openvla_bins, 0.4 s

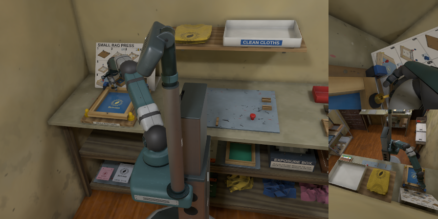R -325 -151 1899, 14 77 62, -50 -49 72, 47, tips 15 4 123, 15 89 124, 6 44 76. Base. Camera 1004, -7 -82 -57

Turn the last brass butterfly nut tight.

126 117 113 128 128 133 125 128 128 128 128 128 128 128 128 128 128 128 128
